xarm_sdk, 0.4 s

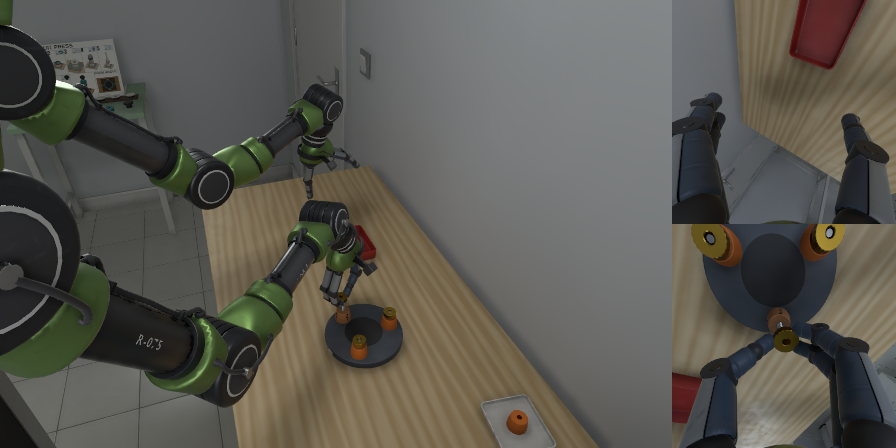R 548 126 92, -10 -4 -99, -92 -37 11, 17, tips 0 -17 144, 12 18 146, -12 16 146. L 689 443 195, 45 16 -88, -89 4 -45, 126, tips 0 75 145, 12 -74 147, -12 -74 147. Base. Camera 204 -535 817, 37 73 -58, 89 -46 -2
right.set_servo_cartesian([548.3, 125.8, 91.6, 173.7, -0.1, -67.9])
right.set_gripper_position(113)
right.move_thumb(0.0, -17.2, 144.1)
right.move_index(11.5, 17.6, 145.6)
right.move_middle(-11.5, 15.7, 146.0)
left.set_servo_cartesian([688.7, 442.9, 195.2, -153.0, 9.3, -87.7])
left.set_gripper_position(850)
left.move_thumb(0.0, 75.2, 145.4)
left.move_index(11.5, -74.1, 146.5)
left.move_middle(-11.5, -74.1, 146.5)
base.move(0.0, 0.0, 0.0)

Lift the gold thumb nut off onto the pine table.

right.set_servo_cartesian([488.8, 134.9, 95.1, 174.5, -0.1, -67.7])
right.set_gripper_position(16)
right.move_thumb(0.0, -7.6, 141.5)
right.move_index(11.5, 10.5, 143.6)
right.move_middle(-11.5, 6.7, 143.0)
left.set_servo_cartesian([687.9, 443.0, 195.6, -152.9, 9.4, -87.7])
base.move(0.0, -0.1, 0.0)
